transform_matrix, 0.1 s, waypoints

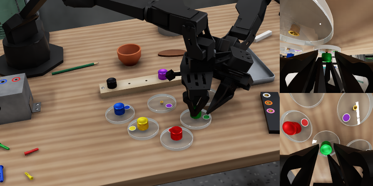R 471 -70 755, 0 0 -100, -97 23 0, 32. L 455 -48 742, 50 -65 -57, 80 61 0, 36. Camera 1090 -263 1258, -81 10 -57, 18 98 -9
right matrix: -0.225 -0.974 -0.002 0.471 -0.974 0.225 -0.004 -0.070 0.004 0.001 -1.000 0.755; gripper: 0.032
left matrix: -0.347 0.795 0.497 0.455 0.454 0.606 -0.653 -0.048 -0.821 -0.001 -0.571 0.742; gripper: 0.036

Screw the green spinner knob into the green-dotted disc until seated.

right matrix: -0.428 -0.904 0.002 0.471 -0.904 0.428 0.000 -0.070 0.000 -0.002 -1.000 0.755; gripper: 0.021
left matrix: -0.357 0.790 0.499 0.455 0.456 0.614 -0.645 -0.047 -0.815 -0.002 -0.579 0.742
